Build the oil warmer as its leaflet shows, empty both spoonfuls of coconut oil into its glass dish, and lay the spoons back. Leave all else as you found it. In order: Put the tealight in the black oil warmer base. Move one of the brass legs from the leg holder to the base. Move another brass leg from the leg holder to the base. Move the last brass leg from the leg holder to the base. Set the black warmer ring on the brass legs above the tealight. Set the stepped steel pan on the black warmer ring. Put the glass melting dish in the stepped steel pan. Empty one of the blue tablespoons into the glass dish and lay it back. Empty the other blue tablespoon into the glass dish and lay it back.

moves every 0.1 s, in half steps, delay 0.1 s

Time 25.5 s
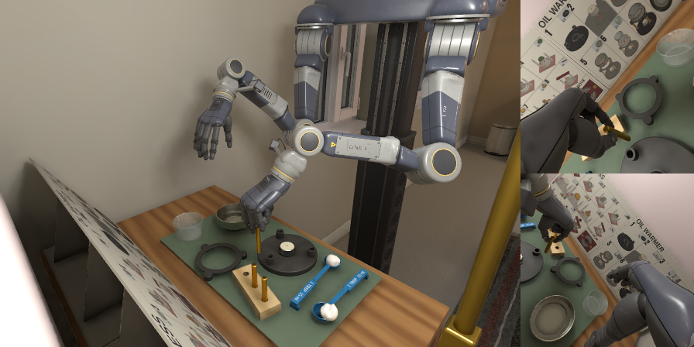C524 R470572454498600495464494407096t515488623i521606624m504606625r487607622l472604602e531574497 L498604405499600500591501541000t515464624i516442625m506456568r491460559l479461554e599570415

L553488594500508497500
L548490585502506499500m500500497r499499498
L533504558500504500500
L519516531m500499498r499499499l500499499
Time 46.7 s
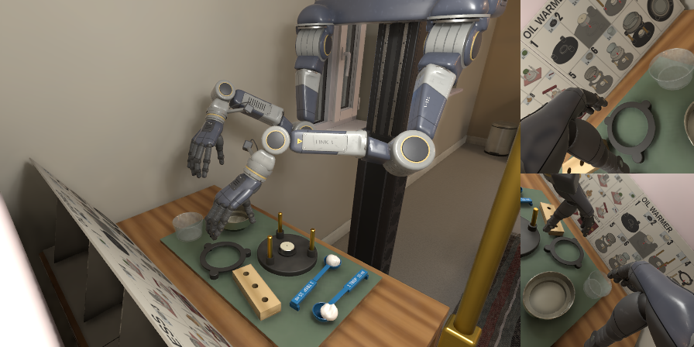C524 R462589463498600495464495407096t515488623i521606624m504606625r487607622l472604602e533577505 L481607411499600500589501546096t515509624i521398625m504397626r487397622l472398604e583562414

Lt500501500
L503498500
Lt500499501i500501501m500501500r500501500
L498502501500498500500t500506497i500493497m500493497r500493497l500496497
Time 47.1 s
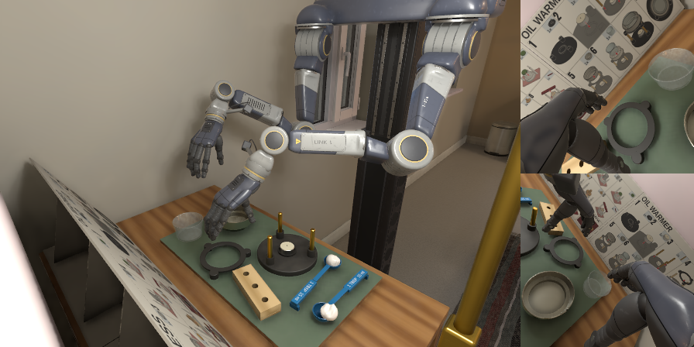C524 R461590463498600495464495407096t515488623i521606624m504606625r487607622l472604602e533577505 L480607411499600500589501546096t515511623i521396625m504395626r487395622l472397603e583562414

L491508502500494500500t500514493i500488493m500488493r500488494l499486489
L480528501500486500500t499517491i500484491m500484491r500484491
L469554500500480500500t500512493i500488492m500489493r500489493l499489491
L470562502500480500500t498505496r500494496
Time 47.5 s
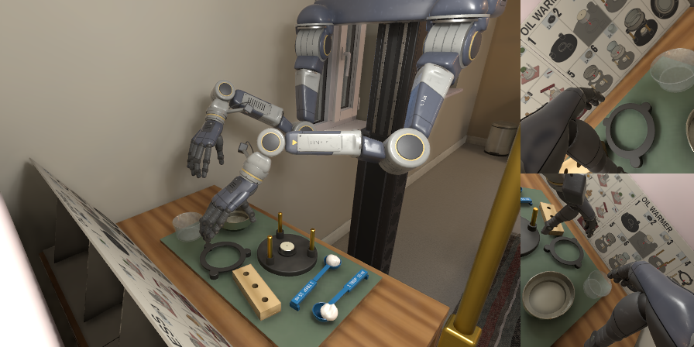C524 R461589463498600495464495407096t515488623i521606624m504606625r487607622l472604602e533577505 L478610411499600500586501550096t515522618i521385619m504384619r487384616l472388597e580561415

L477548501498484501500t500502498i500498498
L488526502
L498508501l499497497
L503500500500498500500
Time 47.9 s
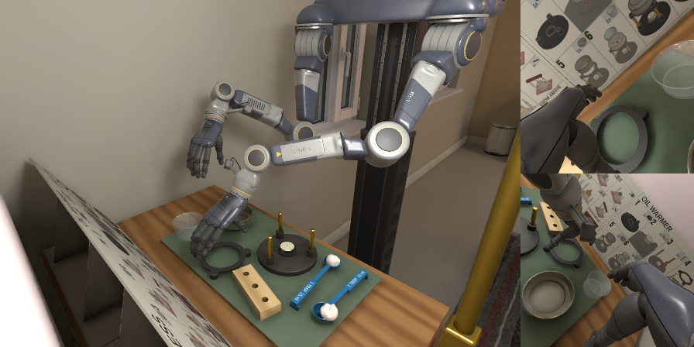C524 R461590463498600495464495407096t515488623i521606624m504606625r487607622l472604602e533577505 L472621411500600500580500560096t515528614i521379614m504378616r487378612l472385595e572559420

hold
Lt500499500r500501501l500498498
L503506500t500498501i500501500m500501500
L503516500t501494504i500503502m500502501
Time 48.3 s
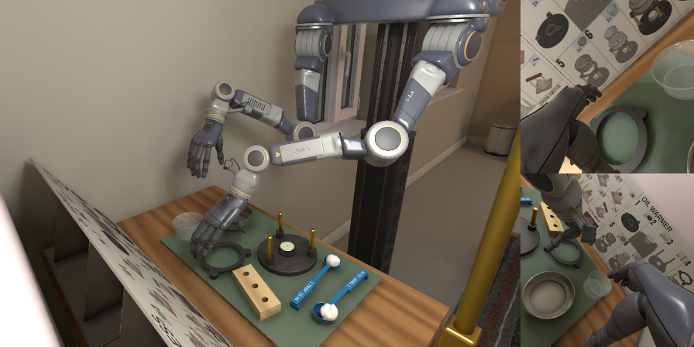C524 R461590463498600495464495407096t515488623i521606624m504606625r487607622l472604602e533577505 L472621411500600500580500561096t514528614i521379614m504378615r487378612l472385594e572559421

L503526500t501498501i500501500m500501500l499498498
L503534500t501494503i500503502m500501501
L503534500t500502499i500498500m500499500
L503528500t500499500i500500501m500500501
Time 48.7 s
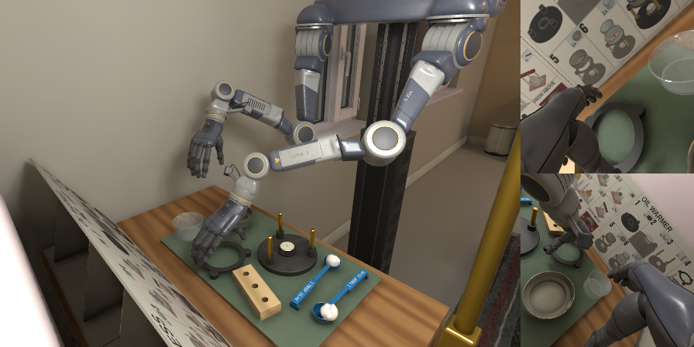C524 R461590463498600495464495407096t515488623i521606624m504606625r487607622l472604602e533577505 L472627411500600500580500560096t515523616i521381615m504380616r487379613l472386595e571559422

L503516500t500504498
L503506500
hold
Lt500500501i500502501m500501501r500501501l499500500
